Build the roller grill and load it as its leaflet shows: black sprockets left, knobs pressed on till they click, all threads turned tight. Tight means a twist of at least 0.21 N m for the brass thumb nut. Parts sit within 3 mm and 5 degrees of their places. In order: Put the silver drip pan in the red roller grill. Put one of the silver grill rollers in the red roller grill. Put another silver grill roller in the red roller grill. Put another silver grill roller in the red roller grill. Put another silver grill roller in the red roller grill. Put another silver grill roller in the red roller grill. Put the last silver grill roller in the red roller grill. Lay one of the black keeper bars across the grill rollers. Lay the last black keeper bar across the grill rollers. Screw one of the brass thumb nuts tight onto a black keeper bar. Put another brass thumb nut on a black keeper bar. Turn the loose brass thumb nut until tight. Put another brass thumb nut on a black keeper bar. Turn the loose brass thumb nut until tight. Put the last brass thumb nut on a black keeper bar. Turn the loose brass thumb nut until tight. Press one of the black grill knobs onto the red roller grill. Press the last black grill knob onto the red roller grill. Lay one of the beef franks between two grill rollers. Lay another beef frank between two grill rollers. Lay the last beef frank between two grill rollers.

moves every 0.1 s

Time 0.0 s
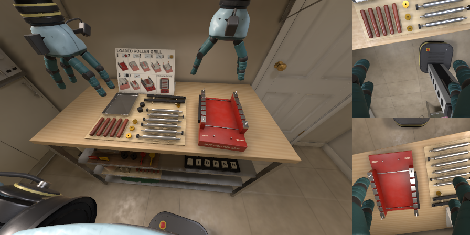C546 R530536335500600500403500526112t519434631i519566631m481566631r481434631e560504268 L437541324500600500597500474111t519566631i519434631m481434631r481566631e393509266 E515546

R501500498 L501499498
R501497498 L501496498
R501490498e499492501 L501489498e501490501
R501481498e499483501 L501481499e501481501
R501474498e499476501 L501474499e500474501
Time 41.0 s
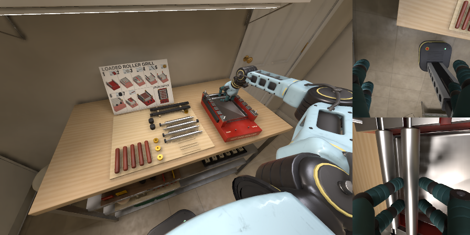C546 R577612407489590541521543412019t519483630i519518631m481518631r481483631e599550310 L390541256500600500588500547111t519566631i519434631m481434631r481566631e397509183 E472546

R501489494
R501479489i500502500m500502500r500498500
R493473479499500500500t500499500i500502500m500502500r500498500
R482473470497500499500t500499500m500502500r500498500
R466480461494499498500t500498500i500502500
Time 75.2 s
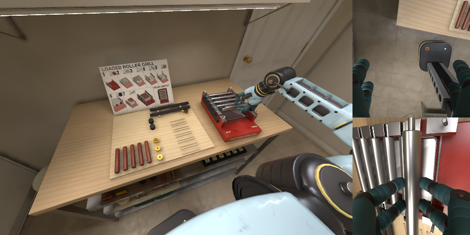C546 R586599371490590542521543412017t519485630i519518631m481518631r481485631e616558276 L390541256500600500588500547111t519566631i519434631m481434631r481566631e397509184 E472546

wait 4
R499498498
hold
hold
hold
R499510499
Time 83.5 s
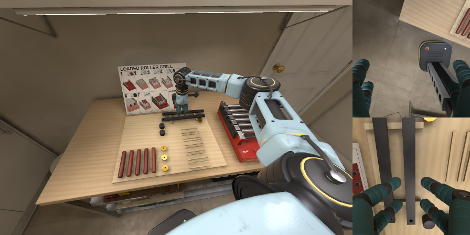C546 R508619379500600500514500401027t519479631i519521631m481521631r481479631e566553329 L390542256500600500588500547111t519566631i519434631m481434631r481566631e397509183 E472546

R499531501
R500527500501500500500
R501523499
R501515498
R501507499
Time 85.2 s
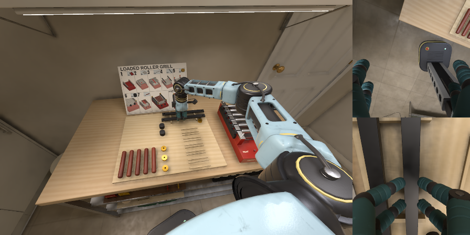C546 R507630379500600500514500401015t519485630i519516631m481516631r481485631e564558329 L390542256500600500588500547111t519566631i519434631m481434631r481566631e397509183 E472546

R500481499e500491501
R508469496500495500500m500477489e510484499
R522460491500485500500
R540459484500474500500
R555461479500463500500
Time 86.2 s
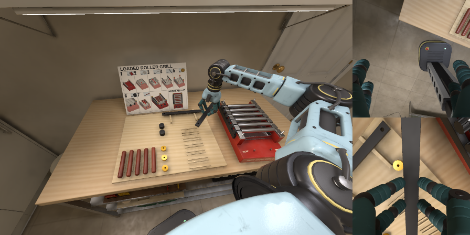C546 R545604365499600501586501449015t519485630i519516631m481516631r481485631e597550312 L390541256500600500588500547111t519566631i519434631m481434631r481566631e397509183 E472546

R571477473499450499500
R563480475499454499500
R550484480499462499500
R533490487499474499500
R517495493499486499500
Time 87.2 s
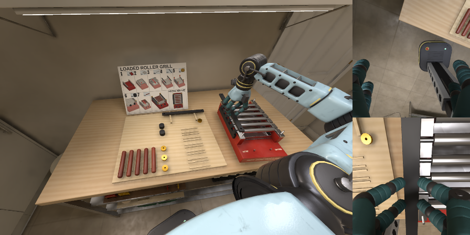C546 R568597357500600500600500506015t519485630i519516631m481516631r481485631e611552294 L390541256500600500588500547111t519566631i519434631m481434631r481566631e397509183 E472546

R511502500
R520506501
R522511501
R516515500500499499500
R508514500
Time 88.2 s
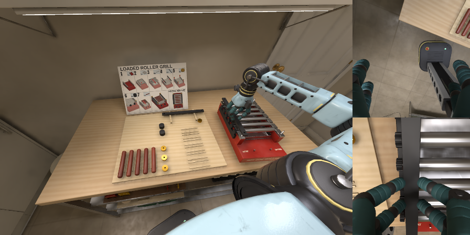C546 R575605357500600500600500507015t519485630i519516631m481516631r481485631e612553290 L390541256500600500588500547111t519566631i519434631m481434631r481566631e397509183 E472546

hold
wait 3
R499499498
hold
hold
hold
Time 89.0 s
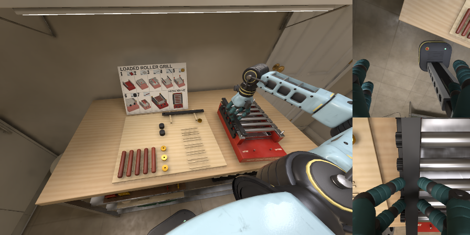C546 R575605357500600500600500507015t519485630i519516631m481516631r481485631e612553290 L390541256500600500588500547111t519566631i519434631m481434631r481566631e397509183 E472546

R500503499
R500507499
R500511499
R500511498
hold
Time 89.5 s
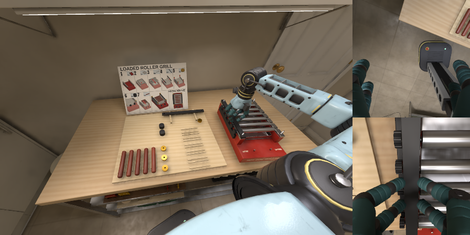C546 R575609357500600500600500507015t519485630i519516631m481516631r481485631e612553290 L390541256500600500588500547111t519566631i519434631m481434631r481566631e397509183 E472546

hold
R500500499
hold
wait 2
R500500499t500510496i500483492m500482492r500517492
Rt500503499i500494498m500494498r500506498
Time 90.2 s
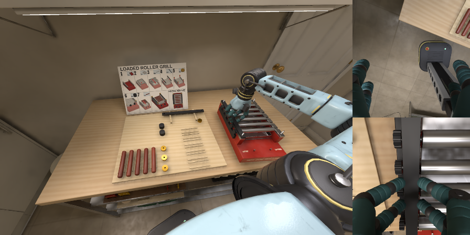C546 R575609357500600500600500507016t519485630i519516631m481516631r481484631e612553290 L390541256500600500588500547111t519566631i519434631m481434631r481566631e397509183 E472546

Rt500499500i500501500m500501500r500499500
R500497499t500497500i500503500m500503500r500497500
R500487499t500496500i500504500m500504500r500496500
R497476500500498500500
R484472507500488500500t500499500
R468477517500475500500t500499500r500498500
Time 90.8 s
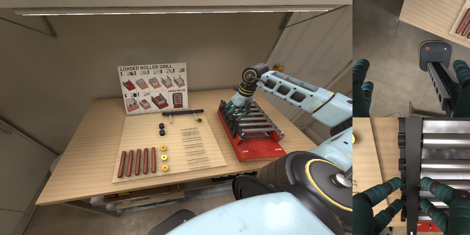C546 R573603358500600501599500511025t519480631i519521631m481521631r481480631e612552292 L390541256500600500588500547111t519566631i519434631m481434631r481566631e397509184 E472546

R450490528500462500500r500499500
R438502536500454500500e462493553
R432512539500450500500e455491554 Le500499500
R431517540501448500500
R432519539501448500500
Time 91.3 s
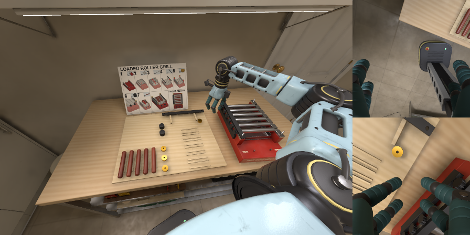C546 R549604373500600499572501569026t519479631i519521631m481521631r481479631e596550313 L390542256500600500588500547111t519566631i519434631m481434631r481566631e397509183 E472546

R432520539501448501500
R433521538501448501500
R437521536502450501500
R448518529502457501500
R461514521502466501500
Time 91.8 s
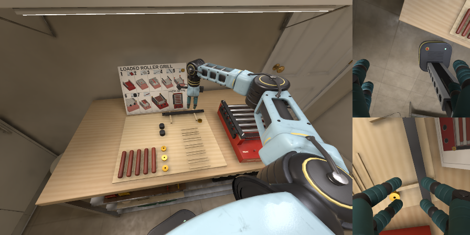C546 R521613389500600498506502600026t519479631i519521631m481521631r481479631e568552329 L390542256500600500588500547111t519566631i519434631m481434631r481566631e398509183 E472546

R478508512502479501500
hold
hold
R501500500501500500500
hold
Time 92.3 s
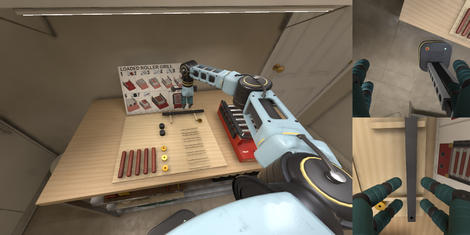C546 R516615392500600500488500599026t519479631i519521631m481521631r481479631e560553330 L390542256500600500588500547111t519566631i519434631m481434631r481566631e397509183 E472546

hold
R503511499
R504523499
R505530499
R503530499
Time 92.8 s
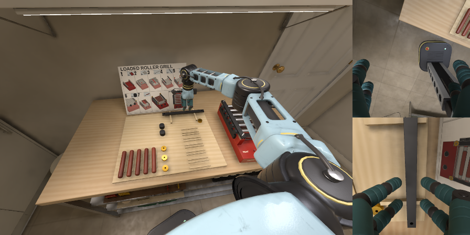C546 R516621393500600500488500599026t519479631i519521631m481521631r481479631e560555330 L390542256500600500588500547111t519566631i519434631m481434631r481566631e397509183 E472546

R501527499
R500523498
R500515499
hold
R501501499
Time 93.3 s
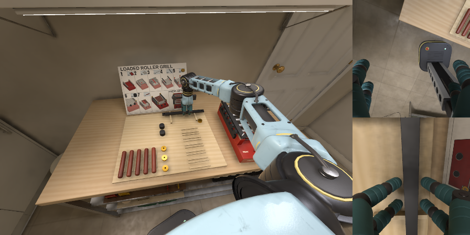C546 R517630392500600500488500599026t519479631i519521631m481521631r481479631e559559330 L390542256500600500588500547111t519566631i519434631m481434631r481566631e397509183 E472546

hold
hold
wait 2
Rt500504500i500495500m500495500r500505500
hold
Ri500495500m500495500r500505500
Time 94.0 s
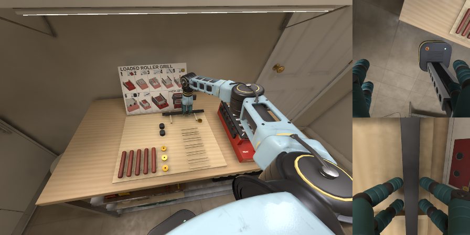C546 R517630392500600500488500599020t519482631i519518631m481518631r481482631e559559330 L390542256500600500588500547111t519566631i519434631m481434631r481566631e397509183 E472546

Rt500504500i500495500m500494500r500505500
Rt500503499i500495498m500494498r500506498
Rt500508497i500486494m500486494r500514494
Rt500513494i500478490m500478489r500522489
Rt500514494i500478490m500477489r500523489
R500493499m500478490r500522490
R500481499t500512495
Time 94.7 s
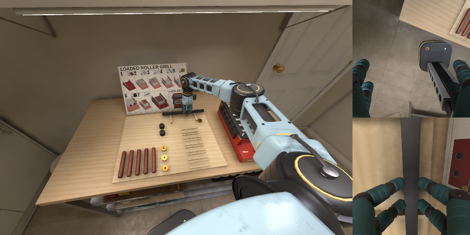C546 R517629392500600500488500599016t519484630i519516631m481516631r481484631e559559330 L390542256500600500588500547111t519566631i519434631m481434631r481566631e397509183 E472546

R505466497500502500500
R513451495500505500500
R527446490500512500500e532474494 Le500499503
R544448485500520500500
R560456480499528500500
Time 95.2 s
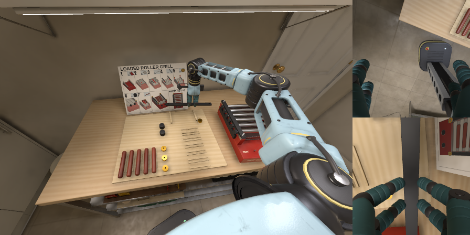C546 R527609389500600501504499600016t519484630i519516631m481516631r481484631e570550328 L390542256500600500588500547111t519566631i519434631m481434631r481566631e398509183 E472546

R570465476499532500500
R574473475499534500500
R576479474499534500500
R577484474498535499500
R578487473498535499500
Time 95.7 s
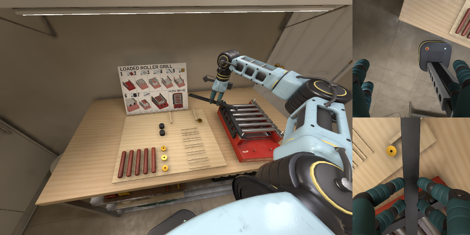C546 R558599379500600501551499586016t519484630i519516631m481516631r481484631e595548314 L390541256500600500588500547111t519566631i519434631m481434631r481566631e397509183 E472546

R578490473499536500500
R578492473499536500500
R579495473499536500500
R578496473499536499500
R578498473499537499500
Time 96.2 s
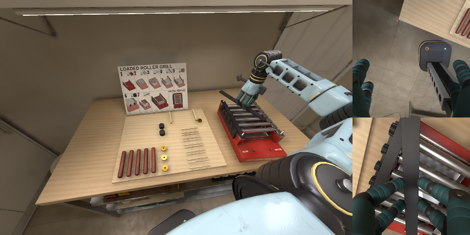C546 R591596368500600500588500548016t519484630i519516631m481516631r481484631e609552296 L390541256500600500588500547111t519566631i519434631m481434631r481566631e397509183 E472546

R576499474499537499500e515508468
R567500476499534499500e511508474
R554501480499528499500e507508482
R536501486500520499500e505504488
R519500492
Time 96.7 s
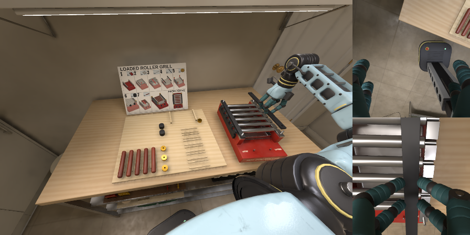C546 R615597360500600500600500508016t519484630i519516631m481516631r481484631e614555285 L390541256500600500588500547111t519566631i519434631m481434631r481566631e397509184 E472546

hold
hold
hold
hold
R511502500
R520506500500500499500
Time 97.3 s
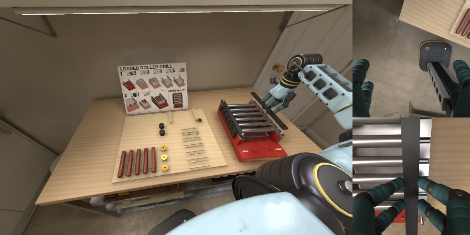C546 R618597360500600500600500506016t519484630i519516631m481516631r481484631e614555285 L390541256500600500588500547111t519566631i519434631m481434631r481566631e397509184 E472546

R522511500
R515515499
R508514499
R503512499
R500509499
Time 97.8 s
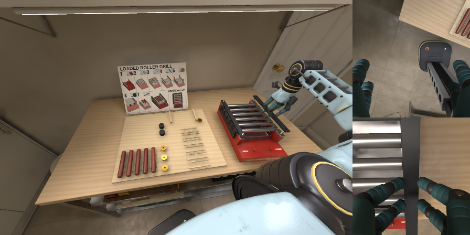C546 R623603361501600499600499506016t519484630i519516631m481516631r481484631e614554285 L390541256500600500588500547111t519566631i519434631m481434631r481566631e397509184 E472546

R499508498
R500505498
R500502498
hold
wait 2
R500502499
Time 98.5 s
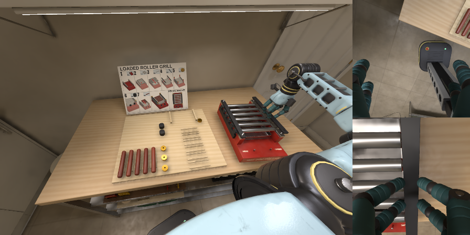C546 R623605360501600500600499506016t519484630i519516631m481516631r481484631e614555285 L390541256500600500588500547111t519566631i519434631m481434631r481566631e397509184 E472546

R500507499
R500510499
R500510498
R499507498
hold
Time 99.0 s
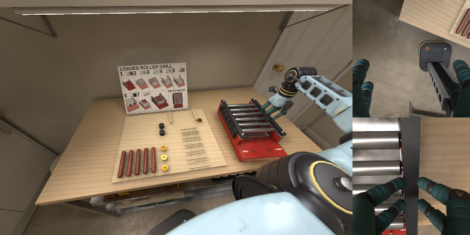C546 R623609361501600500600499506016t519484630i519516631m481516631r481484631e614555284 L390541256500600500588500547111t519566631i519434631m481434631r481566631e397509183 E472546

hold
hold
hold
R500490499
R500480499
R496472499501500500500e499503500
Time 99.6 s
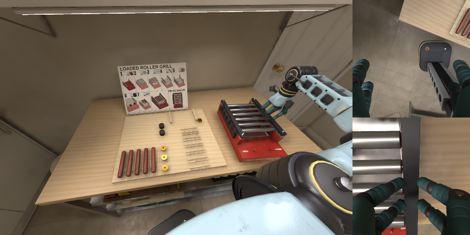C546 R623606360501600500600499506016t519484630i519516631m481516631r481484631e614554284 L390541256500600500588500547111t519566631i519434631m481434631r481566631e397509183 E472546

R491471498503500500500e501503497
R483476497506499500500
R479483497507499500500
R482490497
R490495498503500501500
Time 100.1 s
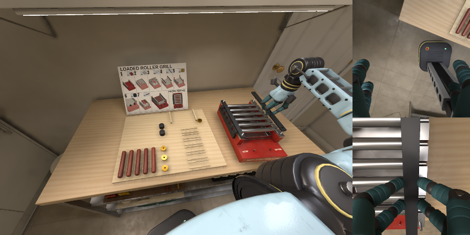C546 R617598360502600507600498507016t519484630i519516631m481516631r481484631e615556281 L390542256500600500588500547111t519566631i519434631m481434631r481566631e397509184 E472546

hold
hold
hold
R510501500496500500500
R520504501493500500500
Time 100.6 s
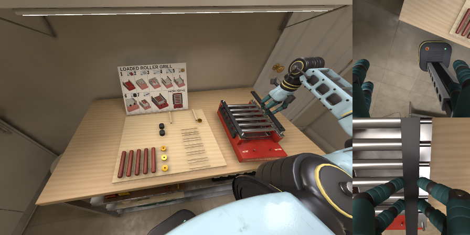C546 R616598360501600507600499507016t519484630i519516631m481516631r481484631e615556281 L390542256500600500588500547111t519566631i519434631m481434631r481566631e397509184 E472546

R522509501492500499500
R516513501494500499500
R508513500
R503511499
R500508498
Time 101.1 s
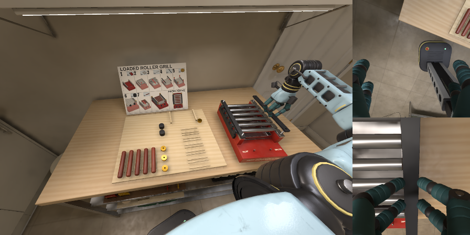C546 R623603361501600498600499507016t519484630i519516631m481516631r481484631e614555286 L390541256500600500588500547111t519566631i519434631m481434631r481566631e397509183 E472546

R499507498
R499505499
hold
hold
hold
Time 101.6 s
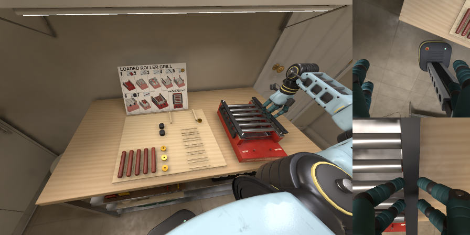C546 R623605361501600499600499507016t519484630i519516631m481516631r481484631e614555286 L390542256500600500588500547111t519566631i519434631m481434631r481566631e397509184 E472546

R500503498
R500507498
R500510498
R500510499
hold
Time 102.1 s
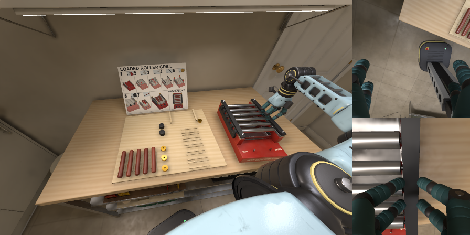C546 R623609361501600498600499507016t519484630i519516631m481516631r481484631e614555285 L390542256500600500588500547111t519566631i519434631m481434631r481566631e397509183 E472546

R499503499
hold
Rt500511496i500478490m500477489
hold
Rt500508497i500483493m500483492r500517493
Rt500503499i500494498m500494498r500506498
R500501499t500499500i500501500m500501500r500499500
R500500499t500497500i500503500m500503500r500497500
R500498499i500503500
R500487499
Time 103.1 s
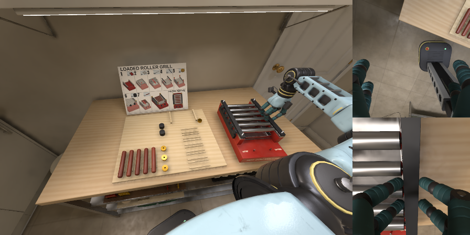C546 R623609361501600499600499507021t519482630i519519631m481519631r481482631e614555286 L390542256500600500588500547111t519566631i519434631m481434631r481566631e397509184 E472546

R497476498m500501500r500499500
R482471496i500501500m500502500r500498500e500503498
R464474492t500499501i500501500
R444482486500501500500t500498501i500501500
R432490479i500501500m500501500r500499500
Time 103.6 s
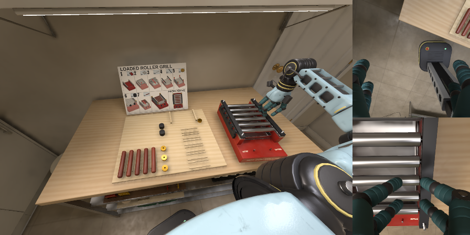C546 R613600359502600499600498506024t519480631i519520631m481520631r481480631e615555284 L390541256500600500588500547111t519566631i519434631m481434631r481566631e397509184 E472546

R425497474500502501500
R424500471e501504495
R423502469499502502500e500505499
R424503469499502502500
R424505468
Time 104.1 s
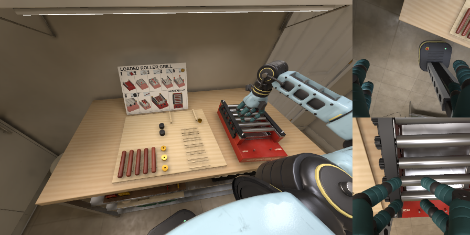C546 R581600348502600500600498504026t519479631i519521631m481521631r481479631e615557282 L390541256500600500588500547111t519566631i519434631m481434631r481566631e397509184 E472546

R424506467499502501500
R424507466
R425507466499502502500
R426508465
R427509465500502502500
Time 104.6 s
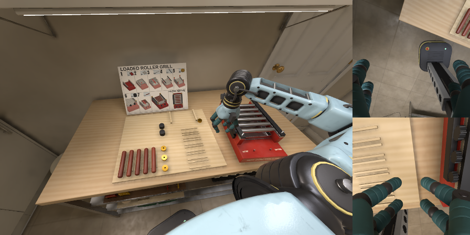C546 R549603335502600500600498501026t519479631i519521631m481521631r481479631e611553293 L390542256500600500588500547111t519566631i519434631m481434631r481566631e397509184 E472546

R427510463
R427510463e458489553
R427511462499501502500e449487555
R428511461499502502500e440486553
R429513459
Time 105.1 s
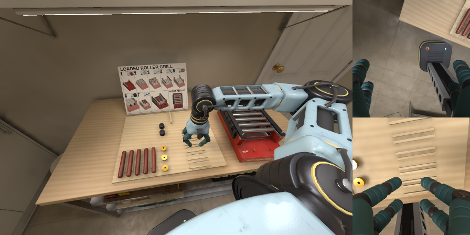C546 R517607320501600500600499499026t519479631i519521631m481521631r481479631e593548316 L390541256500600500588500547111t519566631i519434631m481434631r481566631e397509183 E472546

R431515457500502501500
R435517455500502502500
R442518455
R458518459
R475517466499501502500
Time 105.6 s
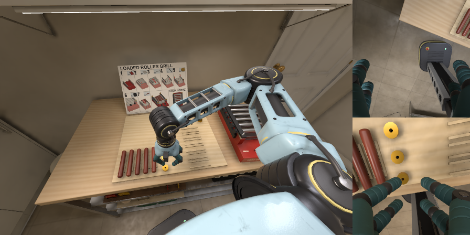C546 R491613302501600501600499497026t519479631i519521631m481521631r481479631e561546330 L390541256500600500588500547111t519566631i519434631m481434631r481566631e398509183 E472546

R490512477
hold
hold
hold
hold
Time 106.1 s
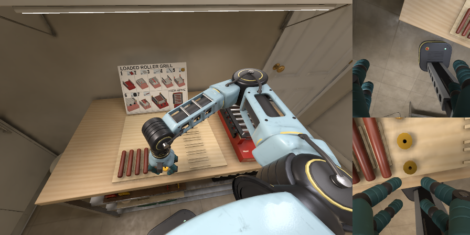C546 R488616296500600500600500496026t519479631i519521631m481521631r481479631e555548331 L390541256500600500588500547111t519566631i519434631m481434631r481566631e398509183 E472546

hold
hold
R501500500
R502500500
hold
hold
R501500500
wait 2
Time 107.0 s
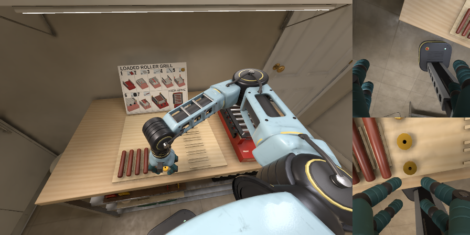C546 R488616297500600500600500496026t519479631i519521631m481521631r481479631e556548331 L390541256500600500588500547111t519566631i519434631m481434631r481566631e398509183 E472546

R500512501t500494500i500506500m500506500r500494500
R499524502501500500500
R499532502m500505500
R500532501
R501528500
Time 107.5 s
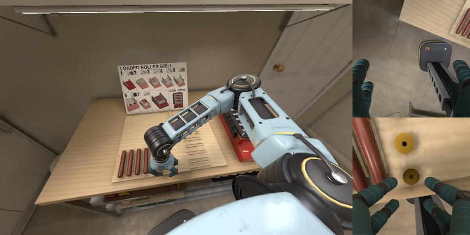C546 R488627297500600500600500496037t519473631i519527631m481527631r481473631e554553331 L390541256500600500588500547111t519566631i519434631m481434631r481566631e398509183 E472546

R501524499
R501515499
hold
hold
hold
Rt500510500i500490500m500495500r500505500
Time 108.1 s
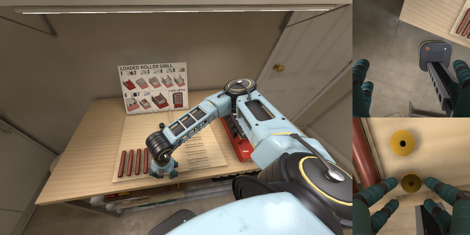C546 R488632297500600501600500496038t519473631i519527631m481527631r481473631e553556331 L390541256500600500588500547111t519566631i519434631m481434631r481566631e398509183 E472546

hold
Rt500505500i500495500m500495500r500505500
Rt500504500i500495500m500495500r500505500
Rt500499500i500500499m500495500r500505500
Rt500501500i500498500m500498500r500501500
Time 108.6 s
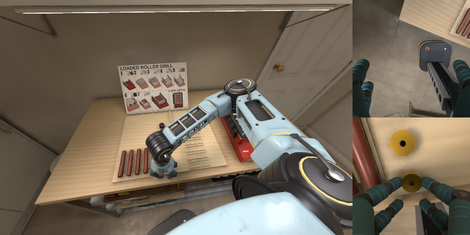C546 R488632297500600501600500496025t519480631i519521631m481519631r481481631e553556331 L390541256500600500588500547111t519566631i519434631m481434631r481566631e398509184 E472546

Rt500506498i500491497m500493497r500507497
Rt500511496i500483494m500486494r500514494
Rt500513495i500479492m500483493r500517493
hold
R501494500t500513495i500479492
